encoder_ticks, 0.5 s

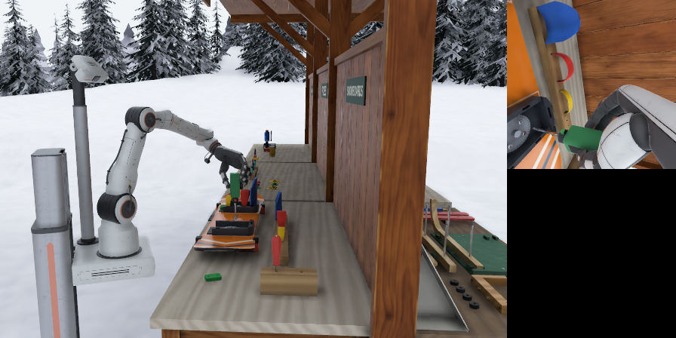R joints -40 17 93 -86 99 17, 571 157 262, -15 -71 -69, 98 -18 -3, 36, tips 21 37 176, 29 94 178, 6 94 178, -17 93 173, -39 91 155. Torso joints 451. Base. Camera 46 -1780 677, 30 94 -17, 95 -30 0
1595,2242,3106,1070,3173,2244,36,21,37,176,29,94,178,6,94,178,-17,93,173,-39,91,155,451,0,0,2048

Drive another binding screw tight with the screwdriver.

1594,2298,3016,1039,3271,2203,21,18,67,167,29,78,173,6,85,175,-18,89,172,-38,90,155,451,0,0,2048
